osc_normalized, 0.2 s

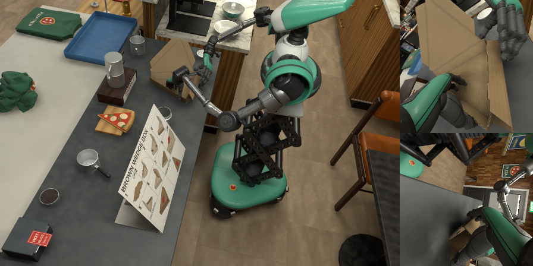R 430 -119 912, 60 47 -65, -63 78 -2, 96, tips 16 -15 122, 21 106 124, 4 106 125, -13 107 122, -28 104 102. L 511 23 903, -7 11 -99, -48 87 13, 88, tips 11 0 124, 21 -96 126, 5 -111 123, -12 -96 122, -28 -103 103. Base. Camera 299 1255 2096, 3 -64 -77, -98 -17 10

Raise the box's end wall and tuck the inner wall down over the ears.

[-0.007, 0.069, 0.009, -0.054, -0.070, -0.086, -0.92, 0.000, 0.000, 0.000, 0.000, 0.000, 0.000, 0.000, 0.000, 0.000, 0.000, 0.000, 0.000, 0.000, 0.000, 0.000, 0.000, 0.000, 0.000, 0.000, 0.000, 0.000, -0.78, 0.000, 0.000, 0.000, 0.000, 0.000, 0.000, 0.000, 0.000, 0.000, 0.000, 0.000, 0.000, 0.000, 0.000, 0.000, 0.000, 0.000, 0.000]
